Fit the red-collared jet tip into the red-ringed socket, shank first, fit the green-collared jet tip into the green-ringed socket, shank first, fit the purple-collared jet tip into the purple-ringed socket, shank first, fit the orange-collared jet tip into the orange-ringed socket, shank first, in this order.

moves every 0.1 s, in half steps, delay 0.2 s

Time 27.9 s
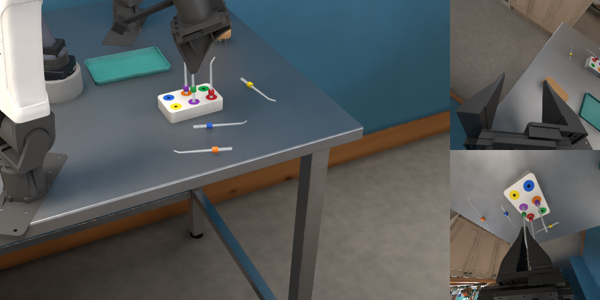C536 R485636498535593509490494599004 L507634591558563448440490421075

R520504581502454496500
R517512579502456499500
R509520562502464499500
R502526543500474500500
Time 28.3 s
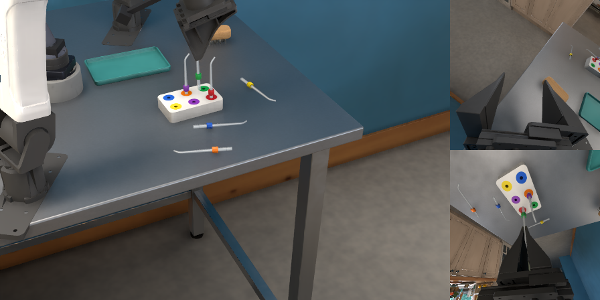C536 R487633504535593514478494597003 L507634591558563448440490421075

R498526527498482501500
R497524518
R497520514
R497518511499494503500
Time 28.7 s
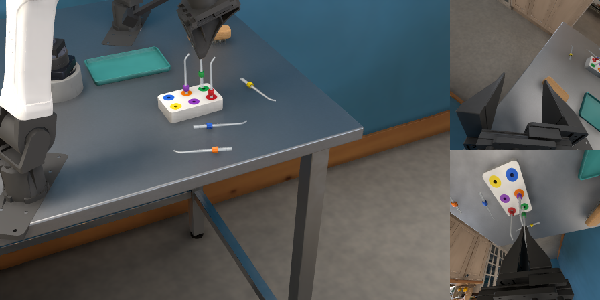C536 R488635510533593518466494594003 L507634591558563448440490421075

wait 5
R508506505501500497500
R514496501500504493500
R511496498501502495500
R502498496501502497500
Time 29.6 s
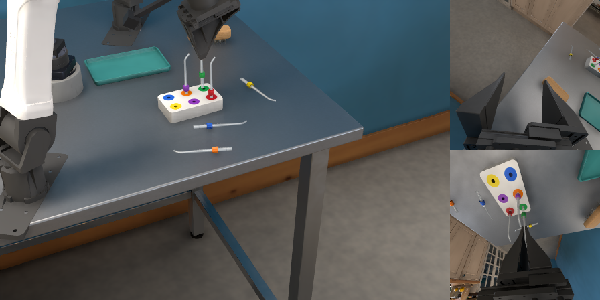C536 R488636511533592518464494593003 L507634591558563448440490421075

R500498496500502500500
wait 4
R500498496499496498500
R501498497499494498500
hold
hold
hold
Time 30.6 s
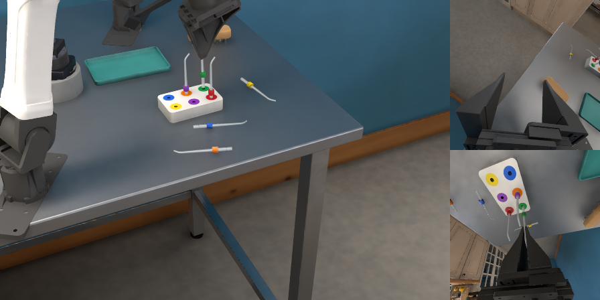C536 R489636511534592519464495593003 L507634591558563448440490421075

R499498498500500500500
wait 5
R499508498498500501500
R497520499496500505500
R497524499494500506500
R499528498
R499530498492500507500
R499528498
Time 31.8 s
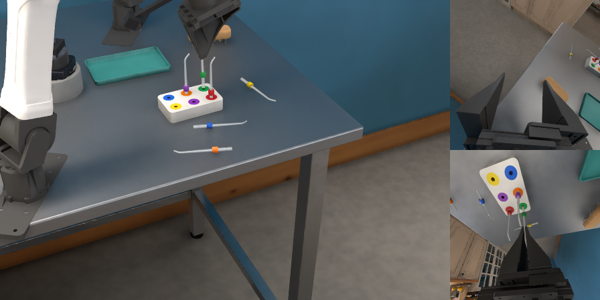C536 R489636511534592519463495593003 L507634591558563448440490421075

hold
hold
hold
hold
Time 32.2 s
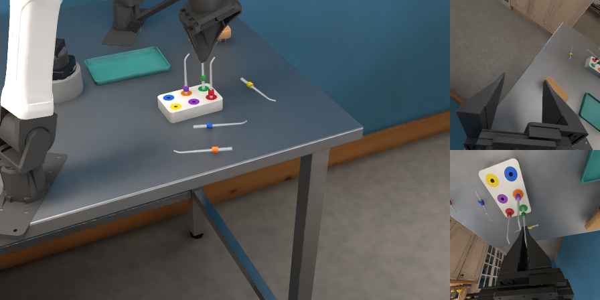C536 R489638511533593517463496593003 L507634591558563448440490421075

hold
R499520498498502504500
R502524499498504504500
R503530498498506501500
R507534496498508501500
R508538493498510501500
R508538490
R508534490
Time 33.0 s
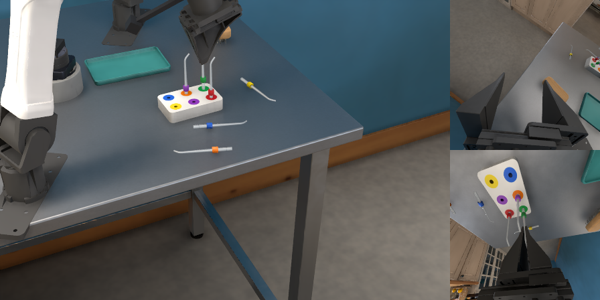C536 R489639511533593517464496593003 L507634591558563448440490421075

R508532490497508502500
hold
hold
R507524491
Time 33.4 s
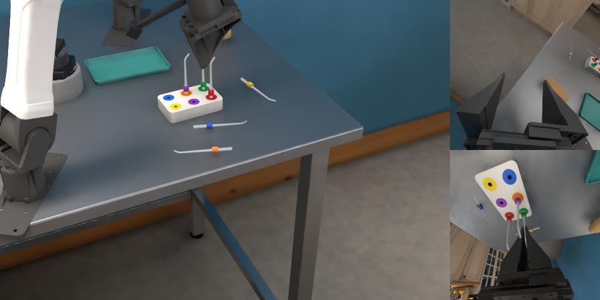C536 R489641510533593517466495594003 L507634591558563448440490421075

hold
hold
R501510497498502501519
R497498502500498500500
R495496503
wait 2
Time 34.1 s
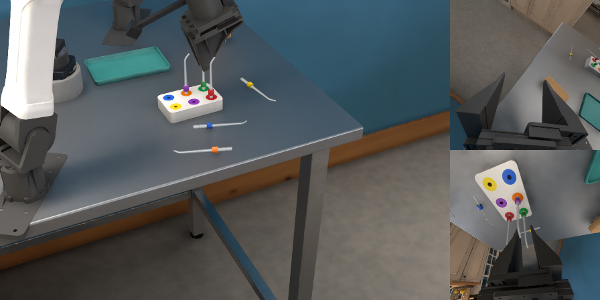C536 R489641511533593517466495594022 L507634591558563448440490421075

hold
hold
R491480496500500500500
R485462495502502499500
